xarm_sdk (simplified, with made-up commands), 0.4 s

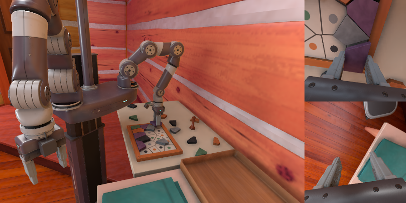R 307 -382 251, -1 0 -100, 1 100 0, 65. L 187 338 57, 0 0 -100, -81 59 0, 46. Base. Camera 731 -504 614, -53 76 -38, 80 59 5
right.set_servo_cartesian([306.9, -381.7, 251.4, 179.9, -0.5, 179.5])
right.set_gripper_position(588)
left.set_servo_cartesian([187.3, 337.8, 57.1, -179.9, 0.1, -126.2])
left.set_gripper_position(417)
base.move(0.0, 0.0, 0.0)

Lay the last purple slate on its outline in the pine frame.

left.set_servo_cartesian([187.6, 337.5, 37.3, -179.9, 0.1, -126.2])
left.set_gripper_position(346)
base.move(-0.2, 0.0, 0.0)
